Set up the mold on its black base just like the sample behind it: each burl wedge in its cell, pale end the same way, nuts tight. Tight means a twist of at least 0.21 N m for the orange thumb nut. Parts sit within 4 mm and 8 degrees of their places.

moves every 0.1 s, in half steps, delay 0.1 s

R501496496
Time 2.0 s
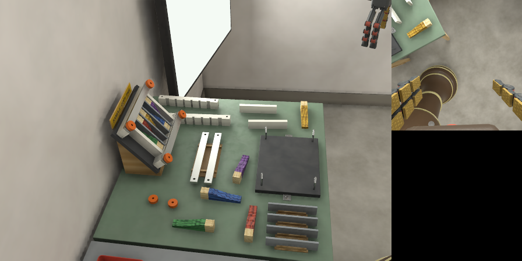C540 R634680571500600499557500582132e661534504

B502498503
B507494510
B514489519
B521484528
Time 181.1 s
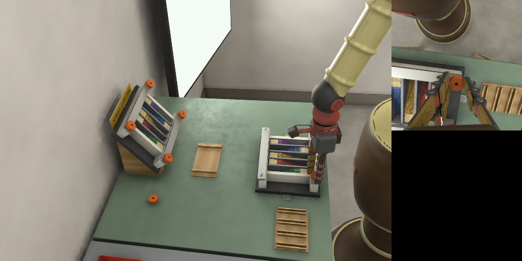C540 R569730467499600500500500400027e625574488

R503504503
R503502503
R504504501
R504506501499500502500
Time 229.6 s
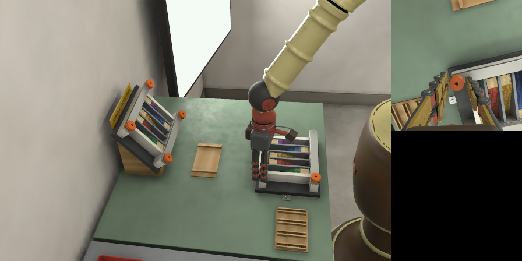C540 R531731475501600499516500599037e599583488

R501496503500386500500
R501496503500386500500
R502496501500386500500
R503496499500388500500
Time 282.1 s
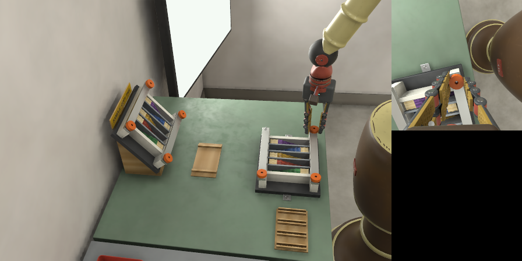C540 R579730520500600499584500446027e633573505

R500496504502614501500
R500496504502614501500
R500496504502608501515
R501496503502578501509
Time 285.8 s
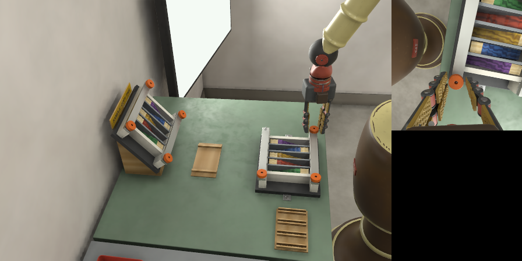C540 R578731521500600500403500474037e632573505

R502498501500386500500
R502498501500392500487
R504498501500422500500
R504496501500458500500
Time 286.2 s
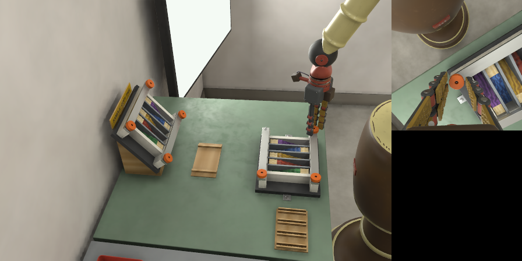C540 R578731521500600501446501416037e632573505

R502496501500484500500
hold
R502498501
hold
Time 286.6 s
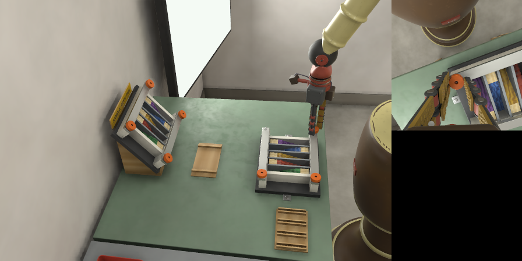C540 R578730521500600501452501412028e632573505

hold
R503498503500500500494
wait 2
R503498503500550500500
R504498501500600500500
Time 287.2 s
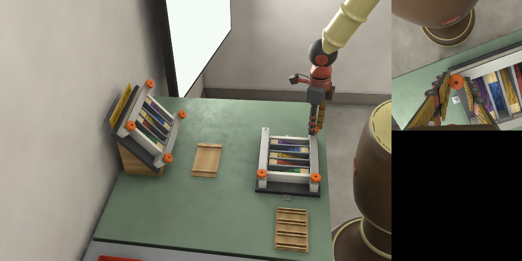C540 R578731521500600501442500419028e632573505

R506498502500622500500
R506498502500622500500
R504498501500622500500
R504498500500624500500
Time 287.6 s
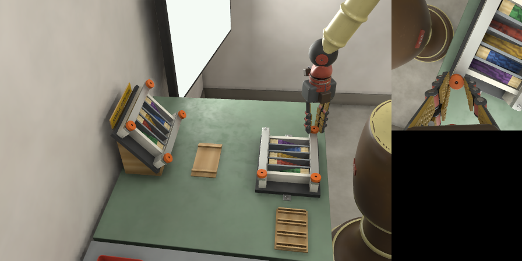C540 R578731521500600500400500494028e632573505

R504498501500624500500
R502498501500622500500
R502498501500622500500
R502498501500624500500
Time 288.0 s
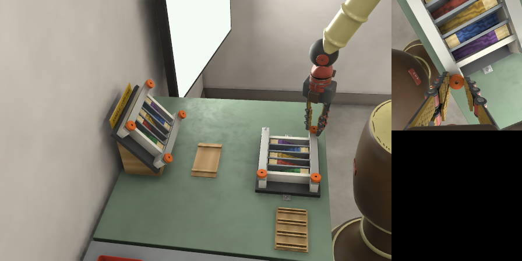C540 R578731522501600500433500574028e632572505

R500496500500624500500
R500496500500622500500
R499496502500622500500
R499496502499624502500
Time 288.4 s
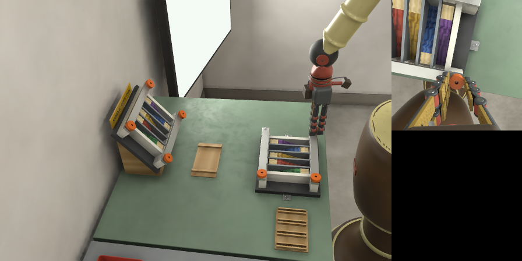C540 R579731522501600500504500600028e632572505

R499496502501624503500
R499498504502622501500
R499498504500622500500
R500498504500624500500
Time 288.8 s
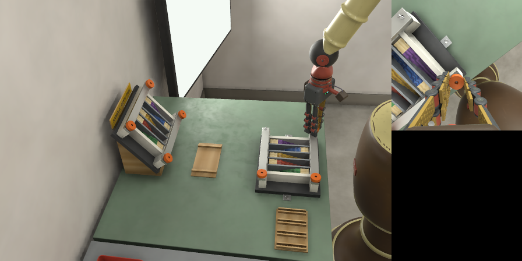C540 R579731521501600499581500559028e632572505

R500498504501624503500
R501498503502622501500
R501498503502622501500
R501498503502622501500
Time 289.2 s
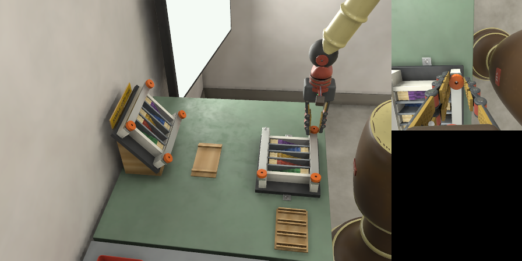C540 R579731520500600499593500463028e632572505

R503498503502622501500
R503498503502624501500
R503498503500624500500
R501498503500616500514
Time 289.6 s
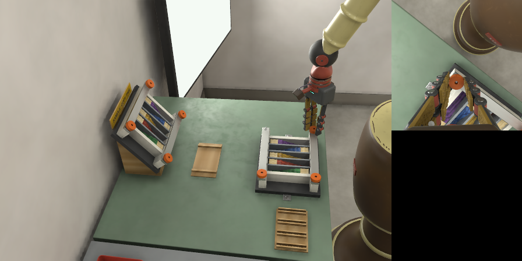C540 R578731520499600500530500404028e632572505

R501498503500582500509
R502498501500546500500
hold
R502498501500504500500
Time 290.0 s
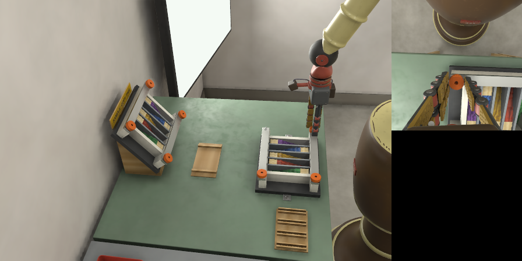C540 R578731520499600500489500401037e631572505

hold
hold
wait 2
R502498501502450501500
R502498501502402501500
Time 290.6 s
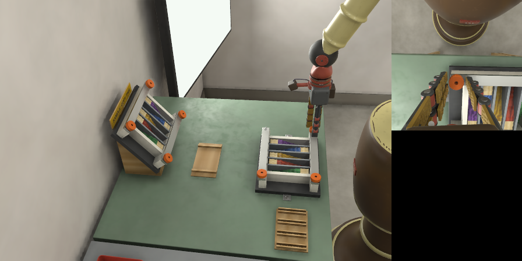C540 R578731520499600500502500400037e631573505

R502496501500380500500
R502496501500378500500
R502498501500376500500
R502498501500378500500
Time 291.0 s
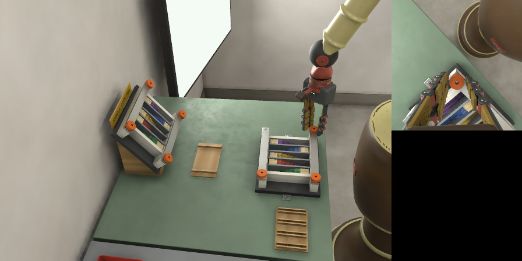C540 R579731520499600500578501438037e631572505

R501496503500378500500
R503496503500378500500
R503498503500378500500
R502496501500378500500
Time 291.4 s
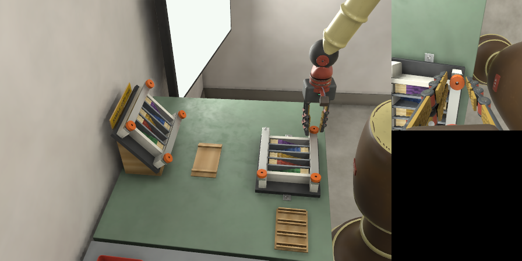C540 R579731521499600500598501522037e632572505

R502496501500376500500
R502496501500376500500
R502498501500378500500
R502496501500378500500
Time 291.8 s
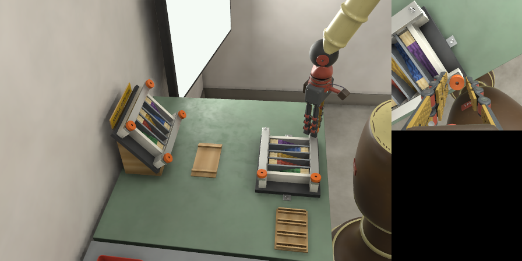C540 R579731521500600499544501590037e632572505

R503496503500378500500
R503496503500378500500
R502498501500378500500
R500498500500376500500
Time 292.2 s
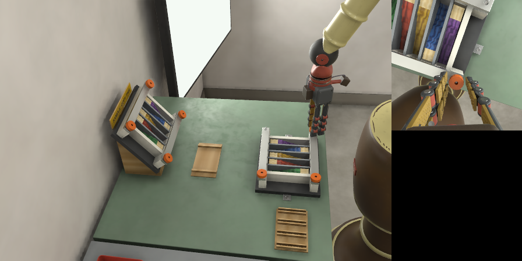C540 R578730522501600499458501591037e632572505

R500498500502376501500
R502498501502378501500
R503498499500378500500
R502498501500378500500
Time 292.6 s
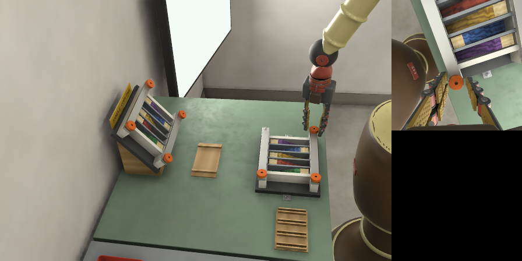C540 R578731521501600501403500524037e631572505

R501498503500378500500
R504498501500378500500
R502498501500378500500
R502498501500384500487
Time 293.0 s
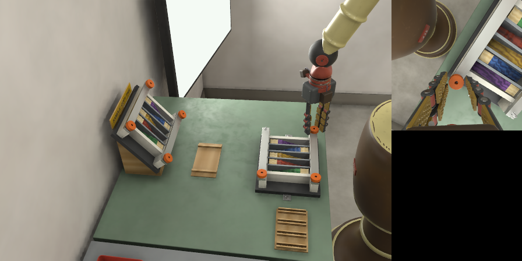C540 R578731521500600501420501440037e631572505

R502496501500416500500
R502496501500454500500
R502498501
R502498501500496500500
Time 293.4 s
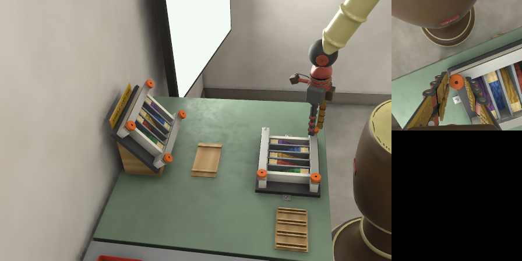C540 R578731521500600501451501413029e631572505

hold
hold
R502498501499500502493
R502498501499500502504
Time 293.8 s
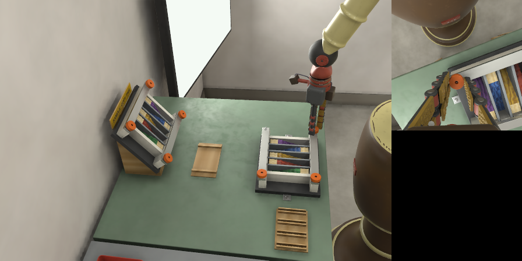C540 R578731521500600501452501413028e631572505

hold
R502498501498500499500
hold
hold
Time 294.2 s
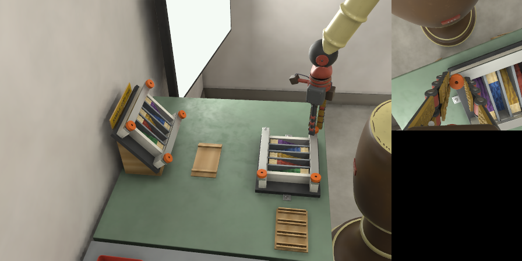C540 R578731521500600501452501412028e631572505

R502498501500550500500
R502498501500600500500
R502498501499622502500
R502498501500622500500
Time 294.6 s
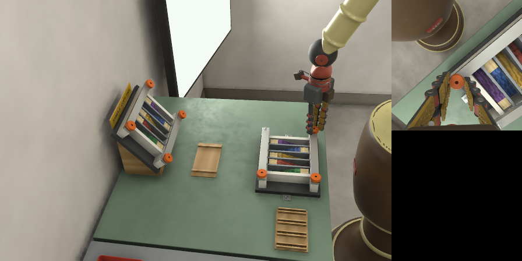C540 R578731521500600501412500452028e631572505

R500498500500622500500
R500498500500622500500
R500498500500622500500
R498498499500622500500
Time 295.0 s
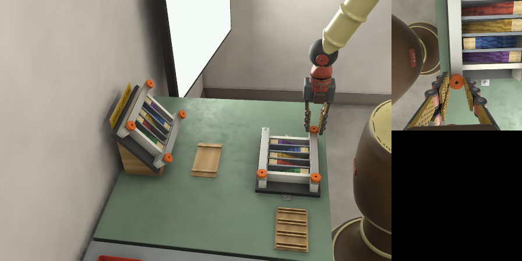C540 R578731522501600500408501538028e631572505

R497498501500622500500
R499498502499624502500
R499498502499624502500
R499498502501622503500
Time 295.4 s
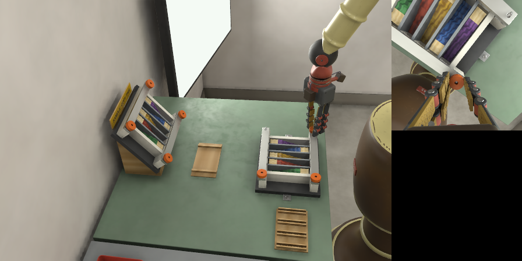C540 R579731522501600499472501596028e631572505

R499498502502622501500
R499498502500622500500
R499498502500622500500
R499498502501622503500
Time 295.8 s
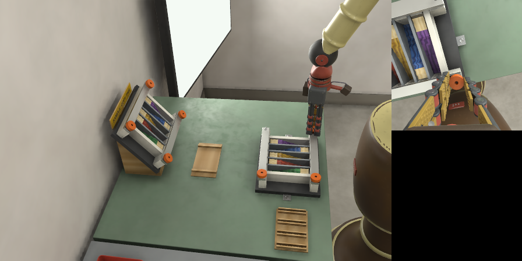C540 R579731521501600499547500588028e631572505

R499498504501624503500
R499498504502624501500
R499498504500622500500
R499498504500622500500
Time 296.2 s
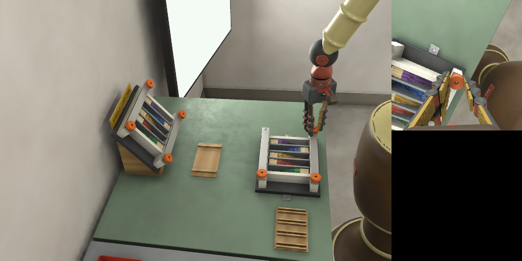C540 R579731521500600499600500508028e631572505

R499498504502622501500
R500498504502622501500
R500498504502622501500
R500498504502624501500
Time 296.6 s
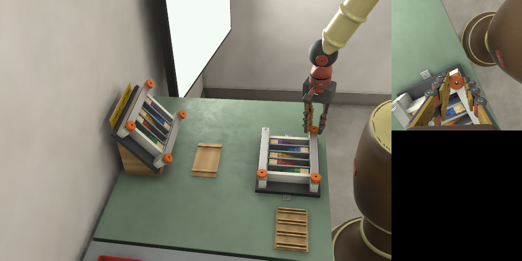C540 R579731520500600499569500427028e631572505

R500500504502622501500
R501500503502616501515
R501500503502582501509
R503498503502546501500
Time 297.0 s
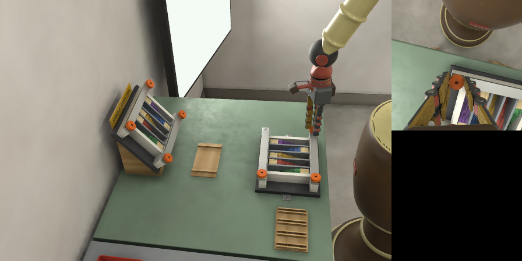C540 R578731520500600500498500400028e631572505

R503498503502518501500
hold
hold
hold
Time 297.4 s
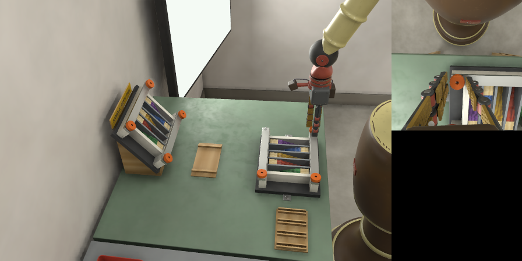C540 R578731521499600501489500401037e631572505

R502498501
hold
hold
R502496501500452500500
R502496501500404500500
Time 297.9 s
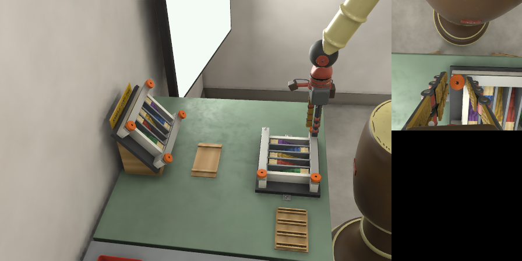C540 R578731521499600501502501400037e631572505

R502496501500384500500
R503498499500382500500
R503498499500382500500
R502498501500382500500
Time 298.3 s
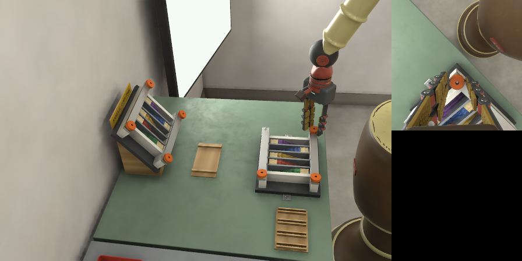C540 R579731520499600500577501436037e631572505

R502496501500382500500
R504498501498380499500
R504498501500380500500
R502498501500382500500
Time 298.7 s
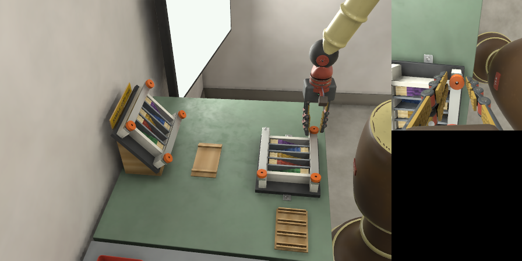C540 R579731521500600499600500506037e631572505

R502498501500382500500
R502498501500382500500
R502498501500382500500
R502496501500382500500
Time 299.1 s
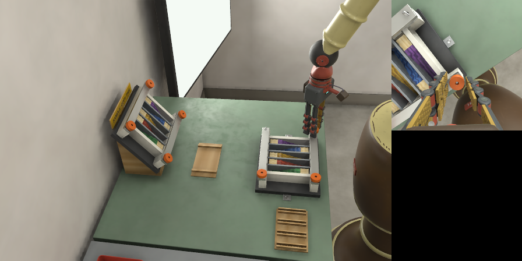C540 R579731521500600499552501586037e631572505

R501496503500382500500
R501498503500382500500
R501498503500382500500
R502498501500380500500
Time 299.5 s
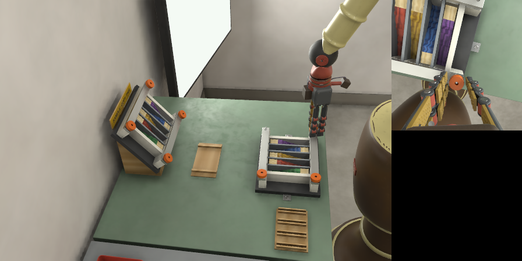C540 R578731522501600500469501595037e630572505

R502496501500380500500
R502496501499382502500
R502498501499382502500
R502498501500382500500
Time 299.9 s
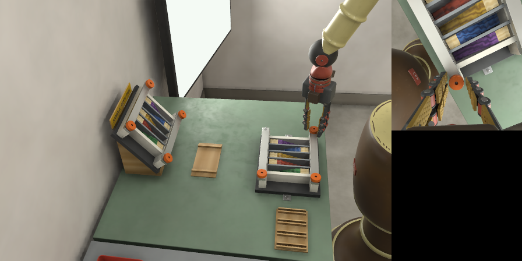C540 R578731521500600500407500538037e631572505

R502498501500382500500
R502498501500388500487
R504498501499420502500
R502498501499456502500
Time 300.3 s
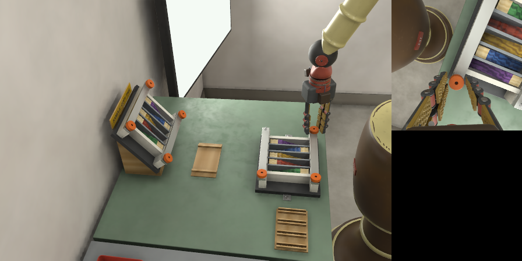C540 R578731521501600501405501468037e630572505

R502496501500482500500
hold
hold
hold
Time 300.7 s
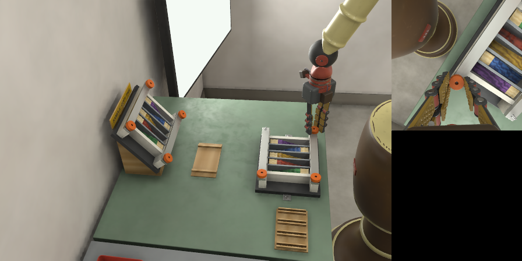C540 R578731521500600500410501456028e631572505

R502498501500500500494
hold
hold
R502498501500548500500
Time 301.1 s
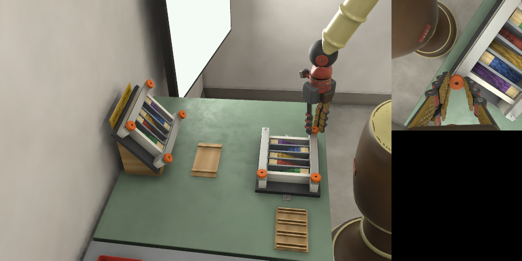C540 R578731521500600500410501456028e630572505

R502498501500596500500
R502498501500618500500
R501498503500620500500
R501498503500620500500
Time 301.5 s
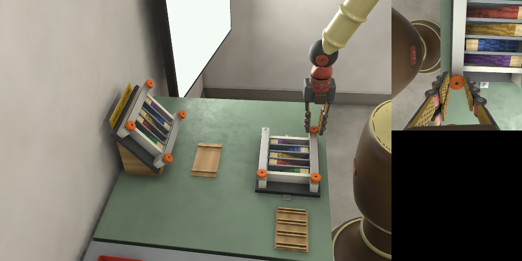C540 R578731521501600500405501531028e631572505

R501498503500618500500
R501498503500618500500
R500496500500618500500
R500496500500620500500
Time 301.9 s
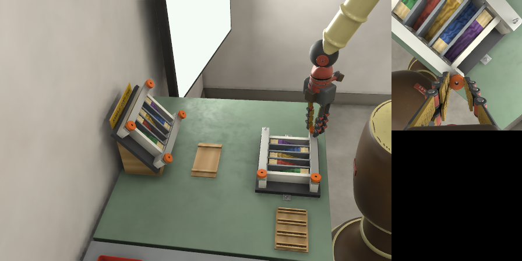C540 R579731522500600500462500592028e631572505

R499496502500620500500
R501496503500618500500
R501496503500618500500
R499496502500620500500
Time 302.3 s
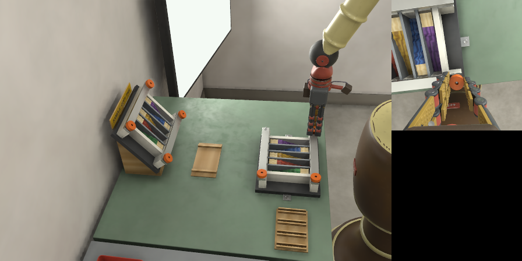C540 R579731521500600499545500589027e630572505

R499498502500620500500
R499498502500620500500
R499498502500614500500
R502498501500470500500
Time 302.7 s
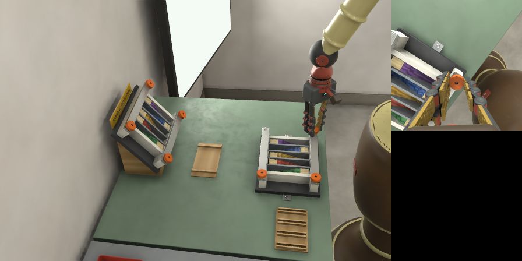C540 R579731521500600499597500525028e630572505

hold
hold
hold
hold
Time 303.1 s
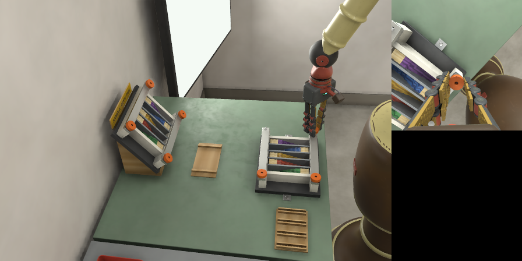C540 R579731521500600499584500554028e630572505

R501496498500546500500
R500496496500594500500
R500496496500620500500
R501496498499614502500
